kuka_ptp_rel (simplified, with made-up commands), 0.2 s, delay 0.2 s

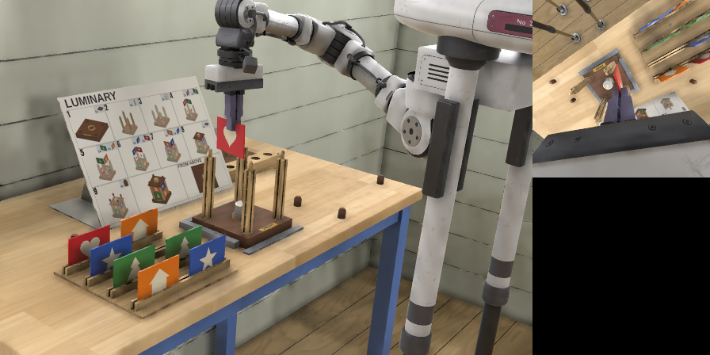R joints 20 105 -69 113 -64 102 -71, 542 267 1101, -7 1 -100, 16 99 0, 2. Torso joints 644. Base. Camera -516 1288 1509, 64 -69 -33, -71 -70 7

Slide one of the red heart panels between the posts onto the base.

PTP_REL {A1 3.41, A2 0.04, A3 -1.41, A4 1.45, A5 0.18, A6 -1.44, A7 -8.54}
GRIP(0.0)
